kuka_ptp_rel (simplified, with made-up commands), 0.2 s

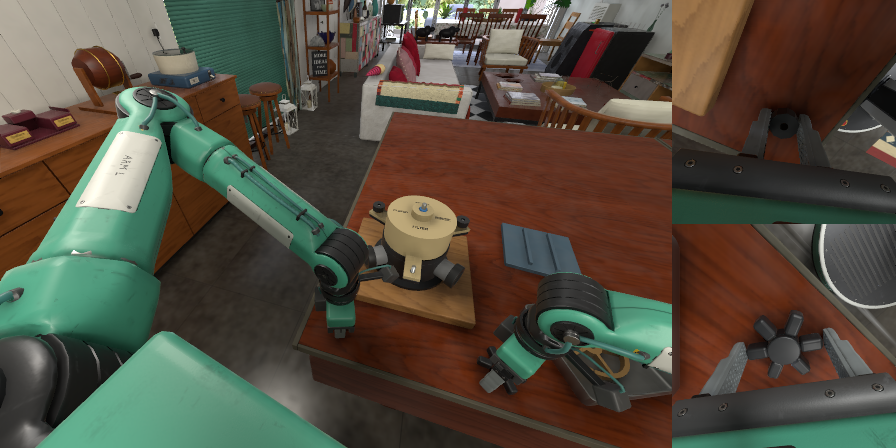R joints 91 43 -104 127 -98 79 24, 432 -148 38, 0 0 -100, -88 48 0, 84. L joints 105 41 -120 137 82 -68 34, 372 157 38, 0 0 -100, -87 -49 0, 29. Torso joints 566. Base. Camera 129 39 557, 66 34 -67, 46 -89 0

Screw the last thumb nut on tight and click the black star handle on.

R: PTP_REL {A1 0.00, A2 0.04, A3 0.01, A4 -0.03, A5 0.07, A6 0.01, A7 -0.08}
R: GRIP(51.3)
L: PTP_REL {A1 0.05, A2 0.01, A3 0.09, A4 -0.02, A5 0.16, A6 -0.04, A7 -0.16}
L: GRIP(0.0)
